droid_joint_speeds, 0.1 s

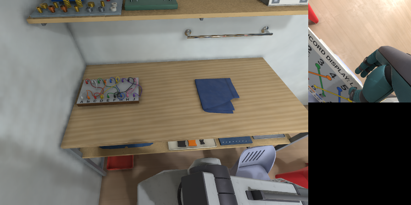R joints 95 63 259 -10 -60 75, -10 -678 573, 46 10 -88, -85 -23 -47, 32, tips 15 24 122, 21 70 123, 4 72 123, -12 72 120, -28 74 108. Torso joints 635. Base. Head -5 53. Camera 25 163 1606, 60 -5 -80, -8 -100 0

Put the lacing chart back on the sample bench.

[-0.08, -0.10, 0.039, -0.02, 0.09, 0.10, 0.71, 0.001, 0.010, 0.000, 0.000, 0.000, 0.000, 0.000, 0.000, 0.000, 0.000, 0.000, 0.000, 0.000, -0.020, 0.002, 0.000, 0.000, 0.000, 0.00, 0.00, 0.00]
